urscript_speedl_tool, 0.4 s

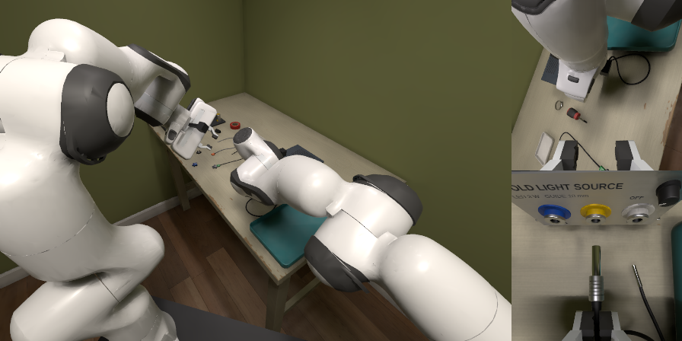R 59 647 739, 36 88 30, 60 3 -80, 4. L -156 466 722, 76 65 1, -45 54 -71, 32. Camera 725, 0 64 77, 100 0 0

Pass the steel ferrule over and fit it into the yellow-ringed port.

speedl(in_tool([0.007, -0.001, 0.063, -0.05, 0.06, -0.03]), a=5) # right
rq_move(252) # right
speedl(in_tool([0.000, 0.000, 0.000, 0.00, 0.00, 0.00]), a=5) # left
rq_move(154) # left
